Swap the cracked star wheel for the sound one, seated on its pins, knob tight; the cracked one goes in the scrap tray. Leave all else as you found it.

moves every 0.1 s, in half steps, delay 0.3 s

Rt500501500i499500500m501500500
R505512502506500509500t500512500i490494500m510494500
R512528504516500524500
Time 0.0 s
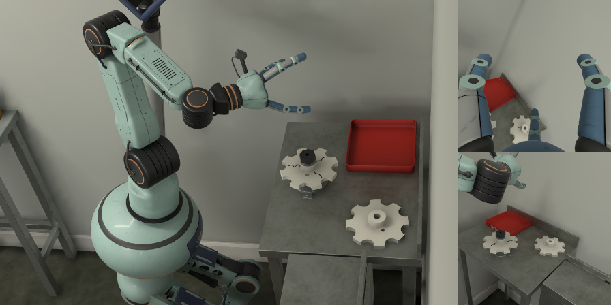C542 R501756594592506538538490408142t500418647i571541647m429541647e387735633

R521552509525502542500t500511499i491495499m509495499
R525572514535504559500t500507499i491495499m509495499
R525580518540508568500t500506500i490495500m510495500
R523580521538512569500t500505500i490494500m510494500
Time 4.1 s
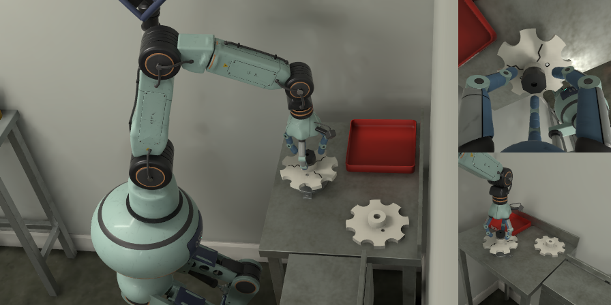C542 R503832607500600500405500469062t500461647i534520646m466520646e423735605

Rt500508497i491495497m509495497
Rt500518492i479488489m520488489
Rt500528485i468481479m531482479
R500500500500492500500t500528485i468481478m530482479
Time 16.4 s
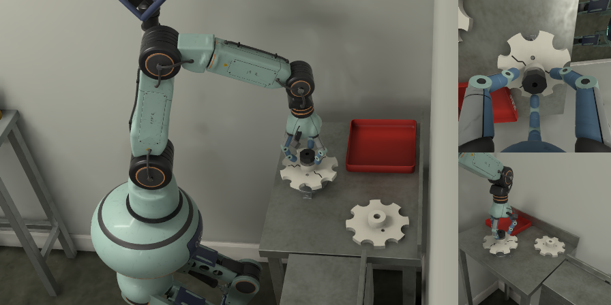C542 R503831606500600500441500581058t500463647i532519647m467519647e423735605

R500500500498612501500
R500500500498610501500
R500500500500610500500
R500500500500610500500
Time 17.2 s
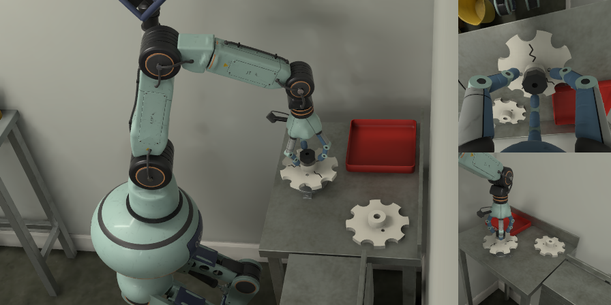C542 R503832606500600500585500553058t500463646i532519647m468519647e423735605

R500500500500610500500
R500500500500610500500
R500500500499610498500
R500500500497612499500
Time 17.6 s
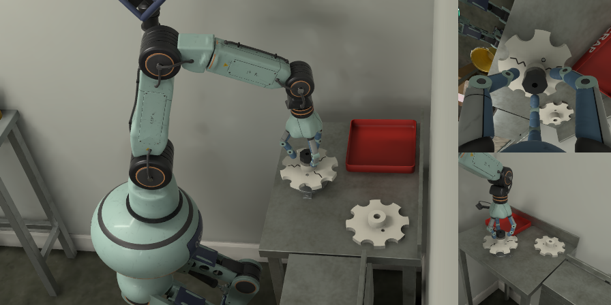C542 R503832606500600500596500473058t500463646i532519647m468519647e423735605

R500500500498612501500
R500500500500610500500
R500500500499610498500
R500500500497602499500
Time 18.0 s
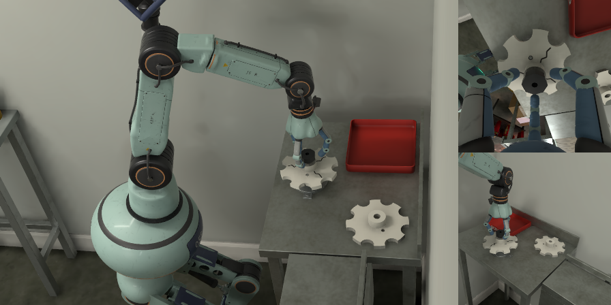C542 R503832606500600500545500411058t500463646i532519647m468519647e423735605

R500500500500566500500
R500500500500524500500
hold
hold
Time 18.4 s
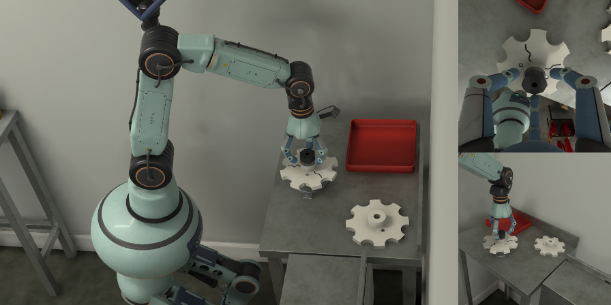C542 R503832606500600500467500406058t500463646i532519647m468519647e423735605

Rt500506500i495497500m505497500
Rt500512500i490494500m510494500
Rt500512500i490494500m510494500
Rt500505500i496497500m504497500
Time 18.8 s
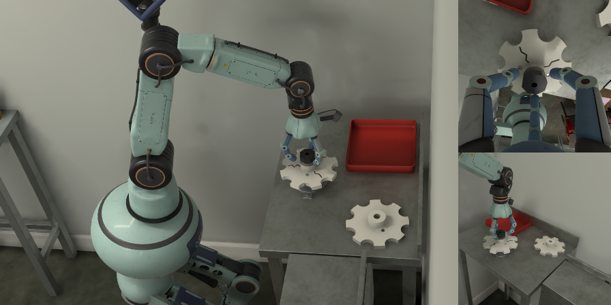C542 R503832606500600500457500410058t500463646i532519647m468519647e423735605

Rt500506497i492495496m508495496
Rt500517492i479488489m520488489
Rt500527486i468482479m531482479
Rt500528485i468482478m532482478
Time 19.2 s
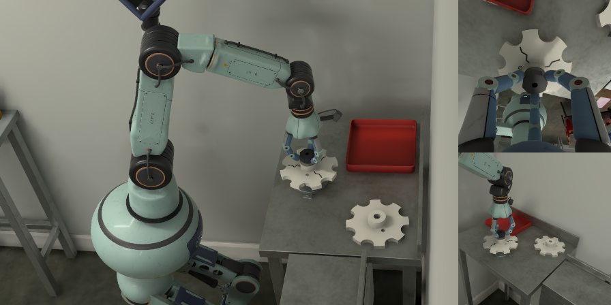C542 R503832607500600500457500410040t500472647i524514647m476514647e423735605

R500498500500492500500t500527486i469482479m531483480
R500498500500454500500
R499496498500414500500m531483480
R499496498503394501500i470481479
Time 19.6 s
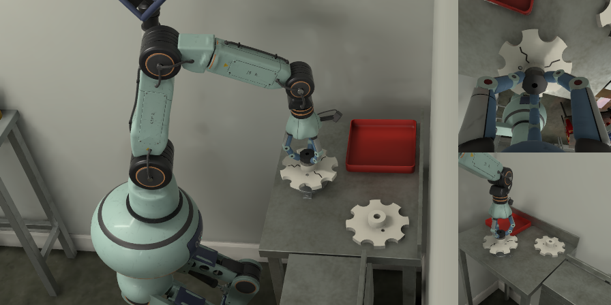C542 R503832607500600500458500409035t500474645i522513645m478512645e423735605

R500498500503388501500
R500498500500388500500
R500496500500390500500
R500496500503388501500
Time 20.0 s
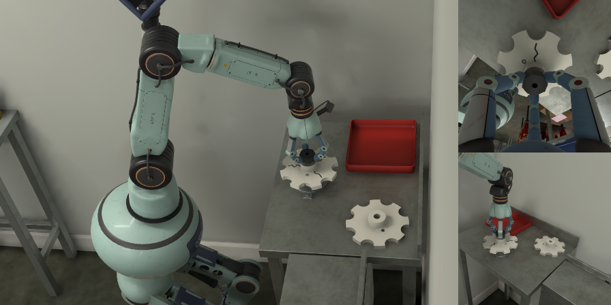C542 R503832607500600500519500402035t500474645i522513645m478512645e423735605

R500498500503390501500
R500496500500388500500i470480480m532484480
R500496500500390500500
R500498500501388502500
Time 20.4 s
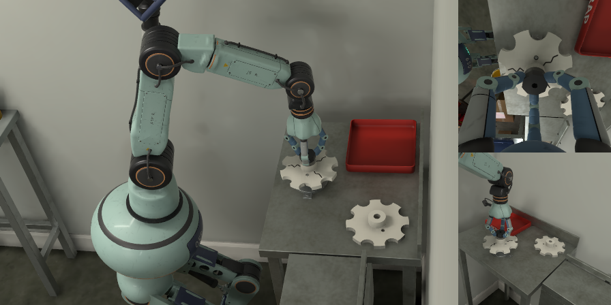C542 R503832606500600500585500448035t500474645i521513645m478512645e423735605

R500496500501388502500
R500496500501390502500
R500498500503388501500
R500498500503390501500
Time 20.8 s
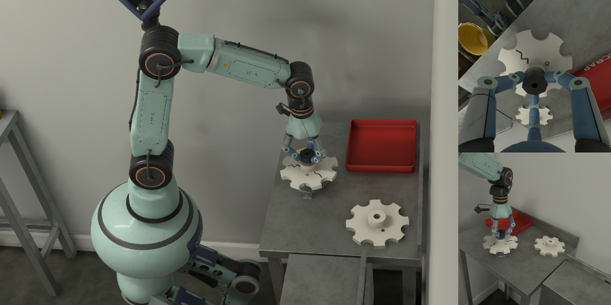C542 R503832606500600500596500527035t500474645i522513645m478512645e423735605

R500496500500390500500
R498496501500390500500
R498496501500388500500
R500496500501390502500i470480479m532485480
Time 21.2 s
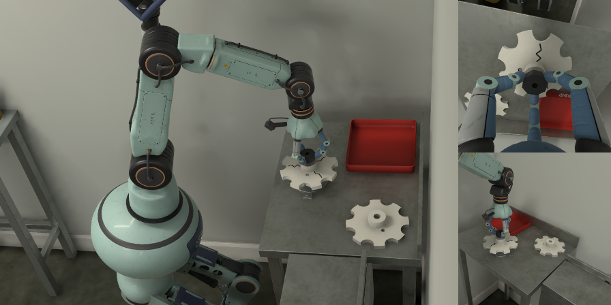C542 R503832606500600501546499589035t500474645i522513645m478512645e423735605

R500496500501388502500
R497494499500388500500
R497494499500388500500
R497494499500390500500
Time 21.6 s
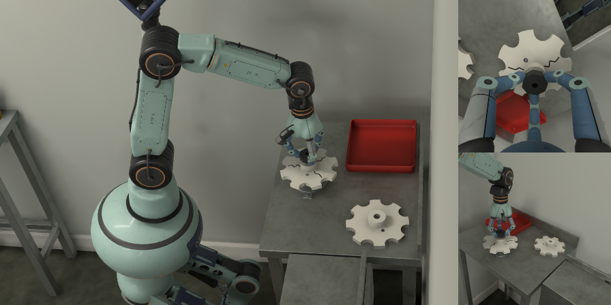C542 R503832607500600500465500594035t500474645i522513645m478512645e423735605

R499492498500396500500
R499492498500436500500
R499494498500476500500
hold
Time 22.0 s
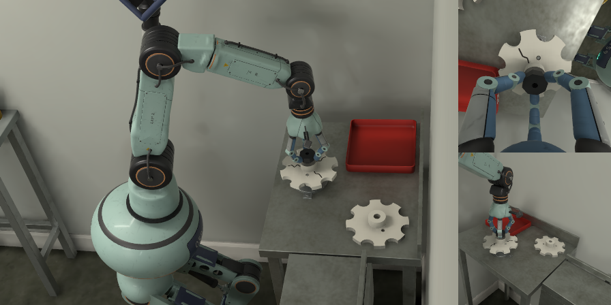C542 R503832607500600500408500539035t500474645i522513645m478512645e423735605

hold
R499492498500504500500t500520491i477483486m525488487
R499492498500506500500t500507498i491494497m509496497
R499494498500506500500t500499500i501501500m499500500
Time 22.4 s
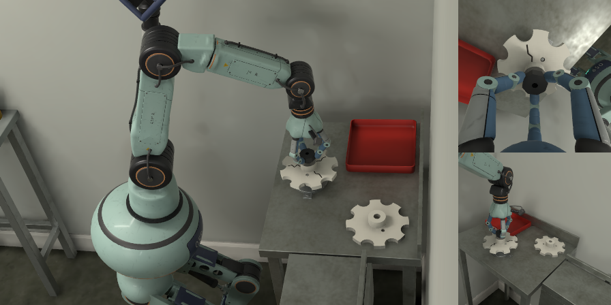C542 R503832607500600500402500520035t500474645i522513645m478512645e423735605

Rt500497500i502502500m497501500
Rt500496499i504502499m496502499
R500498500500508500500t500491500i508505500m492505500
R500500500498544501500m492505501
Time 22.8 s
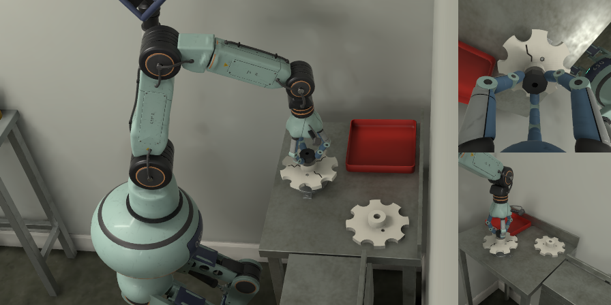C542 R503831607500600500403500522039t500472646i524514646m476513646e423735605

R500502500498582501500t500495501i505503501m495503501
R500502500499602498500
R500502500499608498500
R498502501498612501500
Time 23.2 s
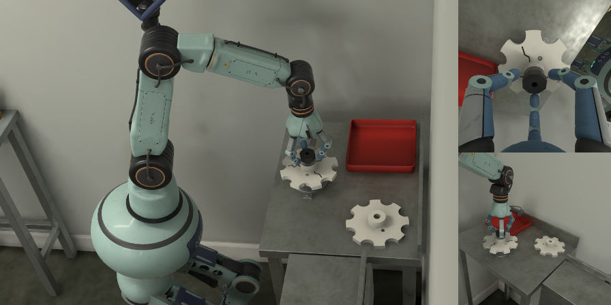C542 R503831606500600500414500552057t500463646i531518646m468518646e423735605

R500502500498610501500
R500502500500608500500
R500500500500610500500
R500500500500612500500
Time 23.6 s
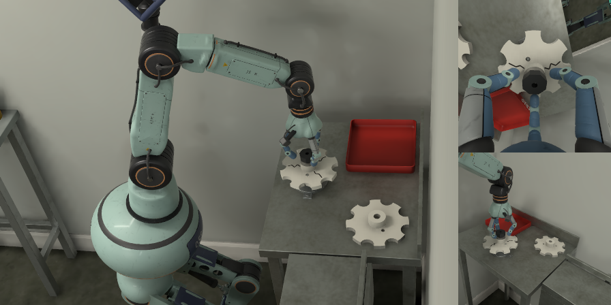C542 R503831606500600500469500595057t500463646i532518646m468518646e423735605

R500500500498610501500
R500500500498610501500
R500500500499610498500
R500500500499612498500
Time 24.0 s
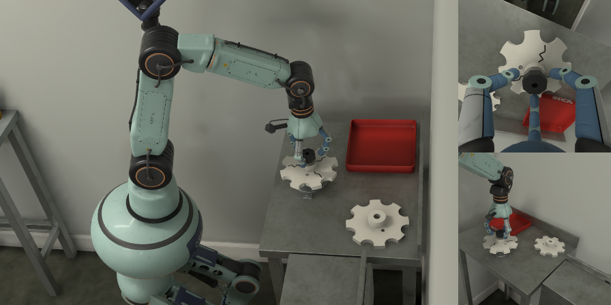C542 R503831606500600500549500587057t500463646i532518646m468518646e423735605

R500500500500610500500
R500500500498610501500
R500500500498610501500
R500500500499612498500
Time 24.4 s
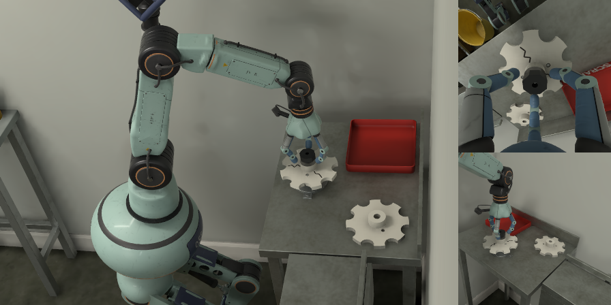C542 R503831606500600500599500513057t500463646i532518646m468518646e423735605

R500500500499612498500
R500500500500612500500
R500500500500610500500
R500500500498610501500
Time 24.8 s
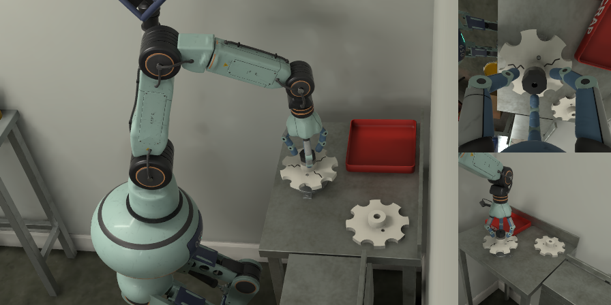C542 R503831606500600500583500444057t500463646i532518646m468518646e423735605

R500500500498610501500
R500500500499612498500
R500500500499604498500
R498500501500564500500
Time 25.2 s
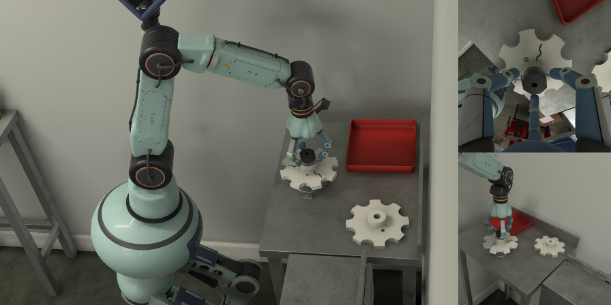C542 R503831606499600500516500401057t500463646i532518646m468518646e423735605

R500500500500522500500
hold
hold
Rt500506500i495497500m505498500
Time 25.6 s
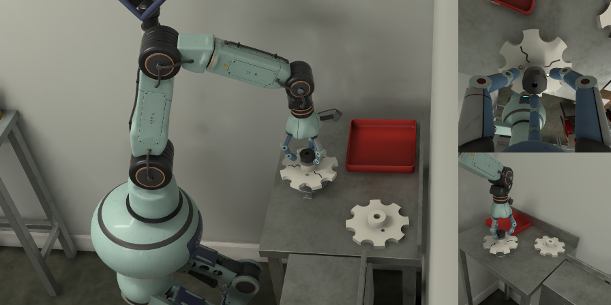C542 R503831607500600500457500409057t500463646i532518646m468518646e423735605

Rt500512500i490494500m510495500
Rt500512500i490494500m510494500
Rt500505500i496498500m504497500
Rt500507497i490494496m509494496
Rt500517492i478487488m521488489
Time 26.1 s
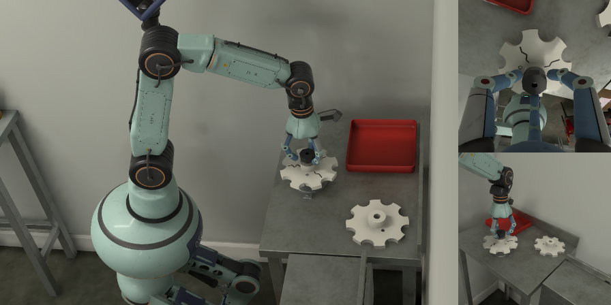C542 R503831606500600500457500410044t500471647i526515647m474515646e423735605

R500500500500492500500t500520490i475485485m524486486
R500498500500454500500t500519491i476486486m522487487
R498498501500414500500m522487488
R497498499500394500500t500521490i474485485m526486485
R497498499500390500500t500524488i471483481m529484482
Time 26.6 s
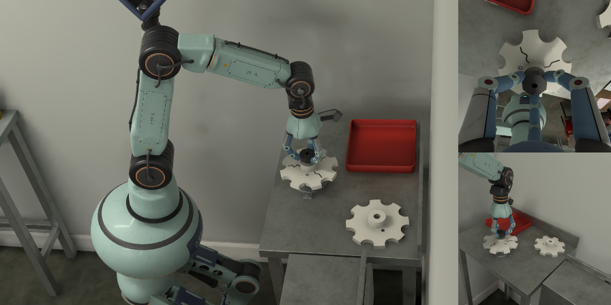C542 R503832606500600500464500407036t500474646i522513646m478513645e423735605

R499498498501388502500t500526486i468481478m531482479
R499498498501388502500
R499498498502390499500
R499496498502388499500i468482479
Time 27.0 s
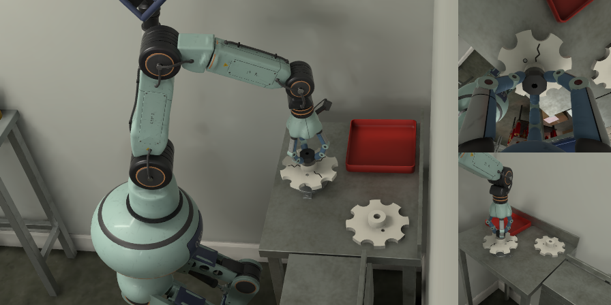C542 R503832607500600500529500404035t500474646i523513645m478513645e423735605

R499496498501390502500
R499496498501390502500
R499496498500390500500
R499496498502388499500
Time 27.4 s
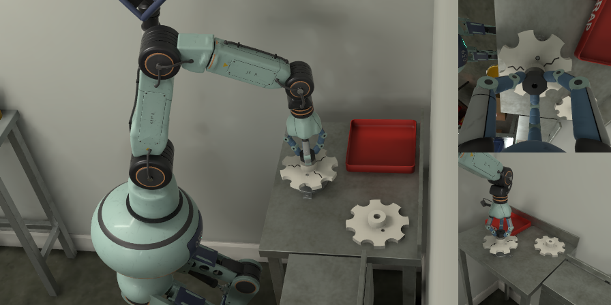C542 R503832607500600500590500457035t500475645i523512645m478513645e423735605

R500496500503390501500
R502496499501390502500
R500496500500390500500
R500496500500388500500
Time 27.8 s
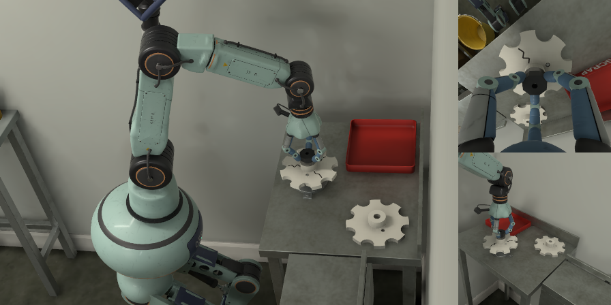C542 R503832607500600500593500537035t500475645i522513645m478513645e423735605

R500496500500388500500
R500496500501390502500
R500496500501388502500
R500496500501390502500
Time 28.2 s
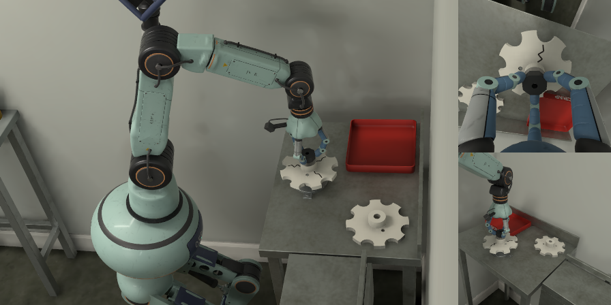C542 R503831606500600500536500593035t500475645i522513645m478513645e423735605

R500494500502390499500
R500494500502388499500
R500494500500388500500
R500492500500396500500
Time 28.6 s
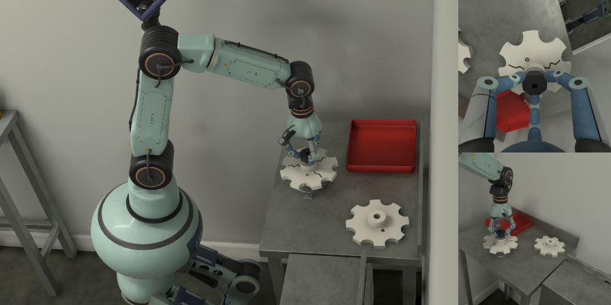C542 R503831606500600500456500590035t500475645i522513645m478513645e423735605

R500492500500436500500
R500494500500476500500
hold
hold
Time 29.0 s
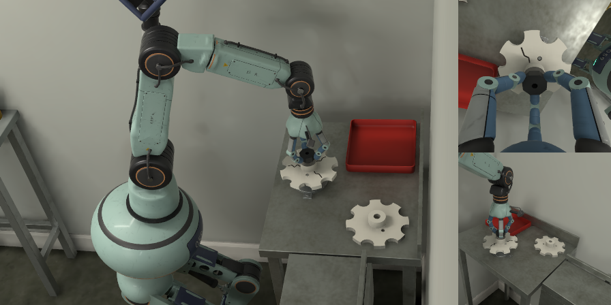C542 R503831606500600500405500530035t500475645i522513645m478513645e423735605

R498492501500504500500t500520491i475486486m524485486
R498492501500506500500t500507497i491495496m509494496
Rt500499500i501501500m499500500
Rt500497500i502502500m497501500
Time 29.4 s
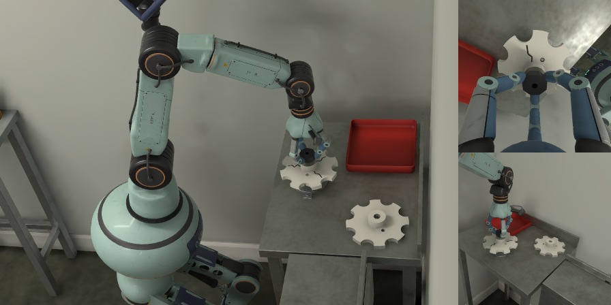C542 R503831606500600500402500520035t500475645i522513645m478513645e423735605

Rt500496500i503503500m496502500
R500500500498508501500t500491500i507505500m492504500
R500502500498544501500t500491501m493504501
R500502500500582500500t500494501
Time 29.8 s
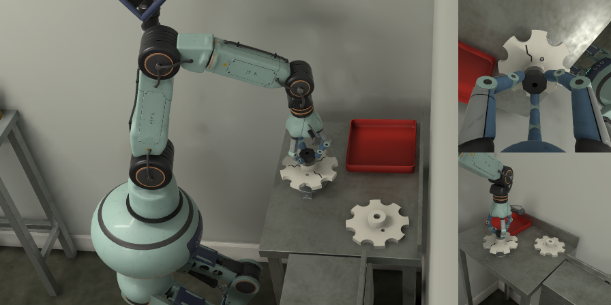C542 R503831606500600500403500523040t500472646i525514646m476514646e423735605

R500502500500600500500
R500502500500606500500
R500502500498610501500
R500502500498612501500
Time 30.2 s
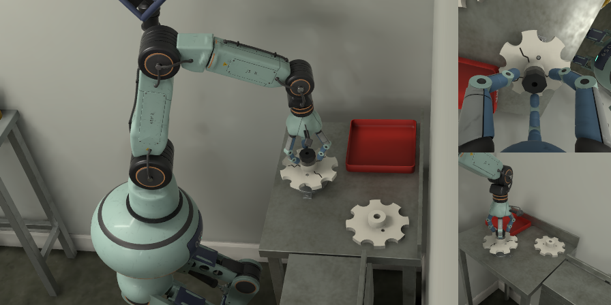C542 R503830606500600500415500552056t500463646i531518646m469518646e423735605

R500502500499610498500
R500502500499610498500
R500500500500610500500
R500500500498612501500
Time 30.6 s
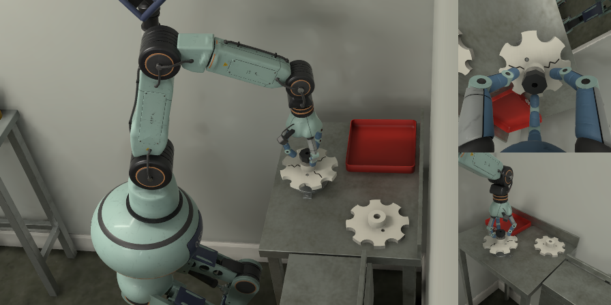C542 R503831606500600500479500598057t500463647i532518646m469518646e423735605

R500500500498610501500
R500500500500610500500
R500500500500612500500
R500500500500612500500
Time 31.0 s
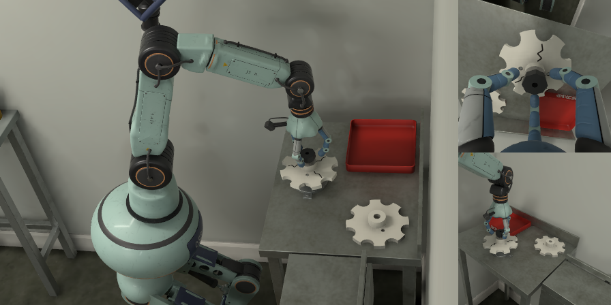C542 R503831606500600500558500582057t500463647i532518646m469518646e423735605

R500500500499610498500
R500500500497610499500
R500500500498610501500
R500500500500610500500
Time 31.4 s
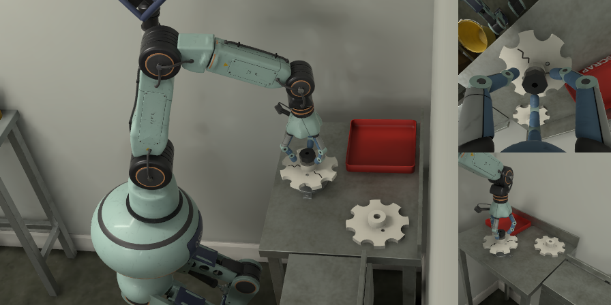C542 R503831606500600500599500513057t500463647i532518646m469518646e423735605

R500500500499610498500
R500500500499610498500
R500500500500612500500
R500500500500610500500
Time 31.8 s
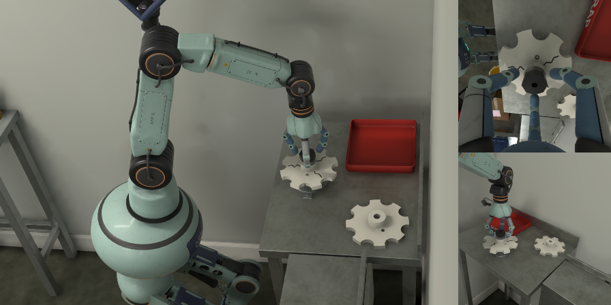C542 R503831606500600500577500436057t500463647i532518646m469518646e423735605

R500500500498610501500
R498500501498604501500
R500500500500566500500
hold
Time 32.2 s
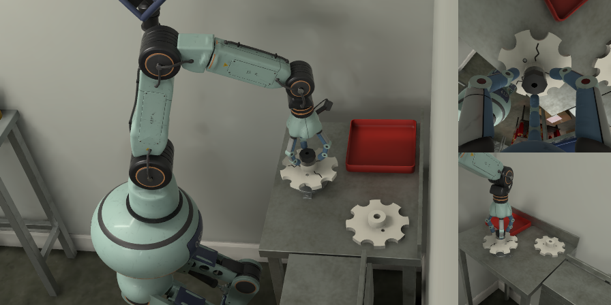C542 R503831606500600500506500400057t500463647i532518646m469518646e423735605

hold
hold
Rt500512500i491494500m510494500
hold
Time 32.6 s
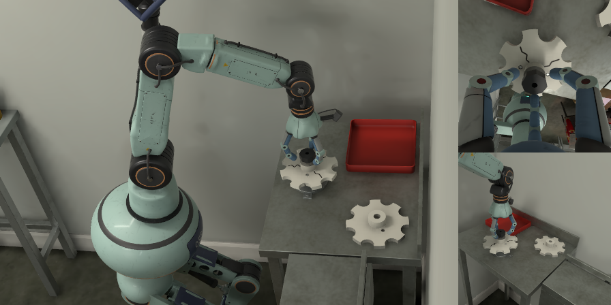C542 R503831606500600501457500410057t500463647i532518646m469518646e423735605

Rt500512500i490494500m510494500
Ri496498500m505497500
Rt500506498i494497498m507496497
Rt500517492i481489490m520488489
Rt500526486i470483481m531482480
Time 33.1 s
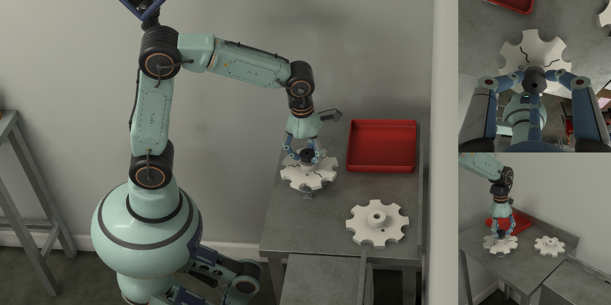C542 R503831606500600501458500409039t500473647i525514646m476514647e423735605

Rt500525487i471483482
R500498500500476500500t500525487i471482482m530482481
R499498498500432500500t500526487i470481481m531480480
R499498498500402500500t500526486i470481480m532480478
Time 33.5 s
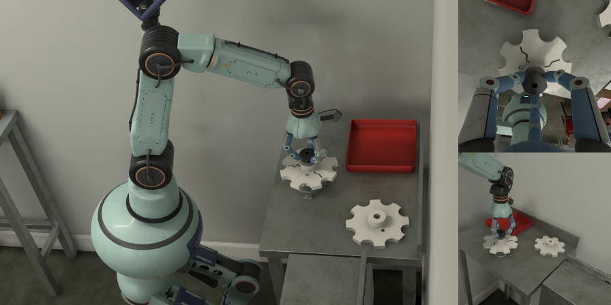C542 R503831607500600501458500409035t500475646i522514646m478514646e423735605

R500498500500390500500
R500498500500388500500
R499498498502388499500
R499498498503390501500
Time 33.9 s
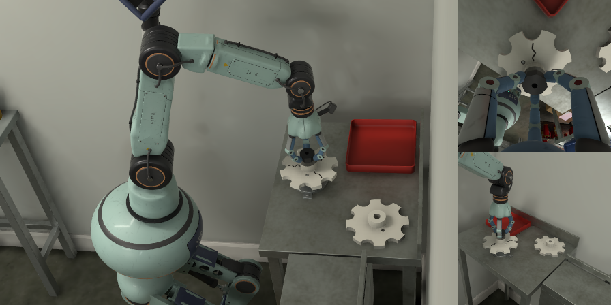C542 R503831607500600500509500400035t500475646i522514645m478513646e423735605

R500498500501390502500
R500498500500388500500
R500498500502390499500
R500498500503390501500
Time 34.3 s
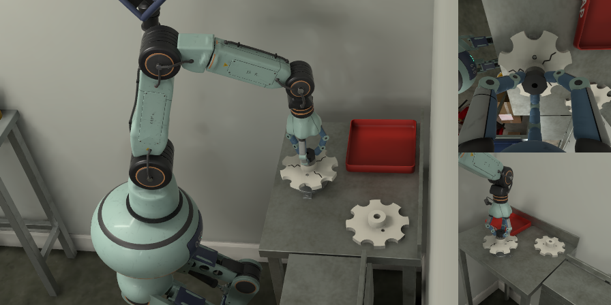C542 R503831606500600500579500439035t500475646i522513645m478513646e423735605

R500498500501388502500
R500498500500388500500
R500498500502388499500
R500498500503390501500
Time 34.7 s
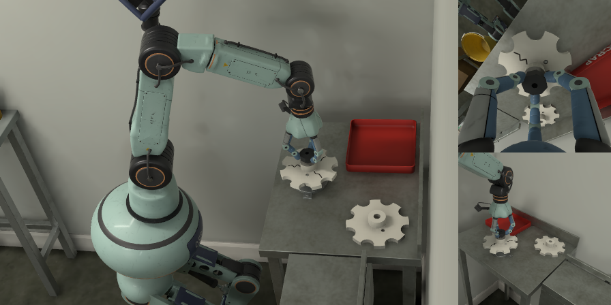C542 R503831606500600500599500517035t500475646i522514645m478513646e423735605

R500498500501388502500t500527486i470480480m531480479
R500498500500390500500
R500498500500388500500
R500496500501388502500
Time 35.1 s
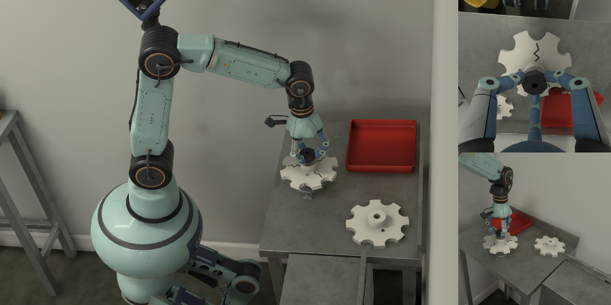C542 R503831606500600500555500584035t500475646i522514645m478513646e423735605

R500496500501388502500
R500496500503388501500
R500494500502390499500
R500494500500388500500
